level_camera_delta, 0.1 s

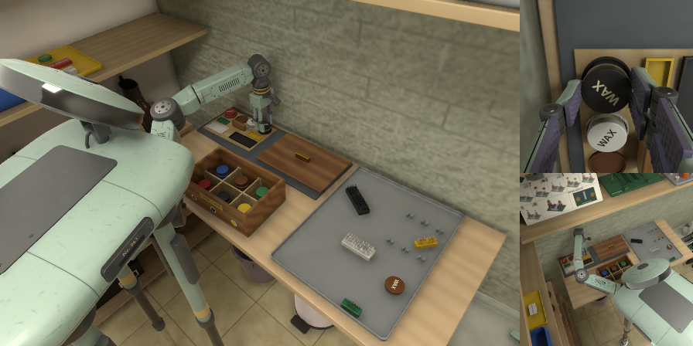R -51 815 1151, 0 100 0, -67 0 -75, 46. Base. Camera 864, -6 69 73, 100 8 0

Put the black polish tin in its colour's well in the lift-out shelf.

R499508500500500500491 B500500500
